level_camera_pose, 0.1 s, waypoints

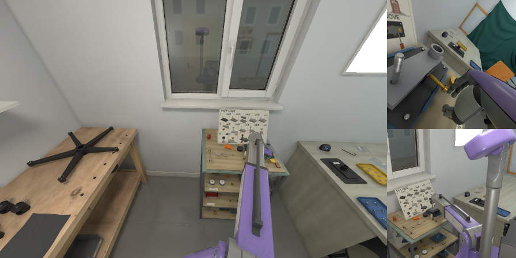R 516 743 654, 1 100 0, 100 -1 -6, 24, tips 15 28 122, 23 67 123, 6 67 123, -8 31 76, -18 32 67. Base. Camera 798, 0 59 81, 100 0 0
R629686414501600500600499494024t500500500i500500500m500500500r500500500l500500500 B500500500

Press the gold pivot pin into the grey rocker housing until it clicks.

R629685419500600500600500495024i501499500r500500501l500500503
